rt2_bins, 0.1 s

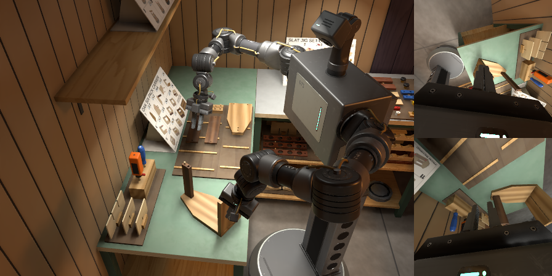R 472 -325 255, 26 26 -93, -72 69 0, 20. L 499 223 307, 20 -23 -95, 63 -72 31, 0. Base. Camera 745 919 1264, -19 -74 -65, -96 27 -3

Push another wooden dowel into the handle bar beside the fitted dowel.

0 120 112 122 128 129 115 209 128 128 128 128 128 128 243 128 128 128
